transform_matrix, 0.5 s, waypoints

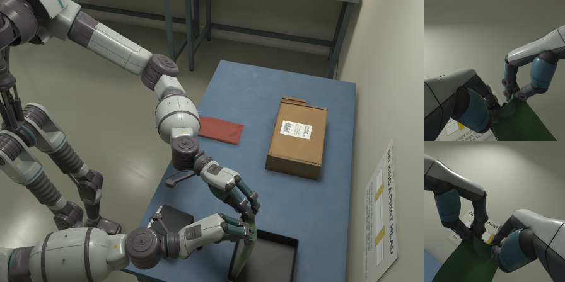R 889 -281 1078, 73 32 -60, 55 25 80, 0, tips 25 67 145, 31 82 158, 5 70 156. L 884 -206 1084, 73 -31 -61, -56 23 -80, 0, tips 23 -57 149, 31 -74 156, 6 -70 155. Base. Camera 950 -733 1939, -20 65 -74, 96 29 0
right matrix: -0.405 0.548 0.732 0.889 0.914 0.245 0.322 -0.281 -0.003 0.800 -0.600 1.078; gripper: 0.000; thumb: 0.025 0.067 0.145; index: 0.031 0.082 0.158; middle: 0.005 0.070 0.156
left matrix: -0.390 -0.559 0.732 0.884 -0.921 0.234 -0.312 -0.206 0.003 -0.795 -0.606 1.084; gripper: 0.000; thumb: 0.023 -0.057 0.149; index: 0.031 -0.074 0.156; middle: 0.006 -0.070 0.155
base: 0.000 0.000 0.000

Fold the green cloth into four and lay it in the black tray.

right matrix: -0.405 0.547 0.733 0.904 0.914 0.245 0.322 -0.281 -0.003 0.800 -0.600 1.053; thumb: 0.027 0.083 0.135; index: 0.030 0.068 0.154; middle: 0.006 0.068 0.155
left matrix: -0.390 -0.559 0.732 0.900 -0.921 0.234 -0.312 -0.206 0.004 -0.796 -0.606 1.059; thumb: 0.025 -0.066 0.145; index: 0.029 -0.068 0.154; middle: 0.006 -0.068 0.154
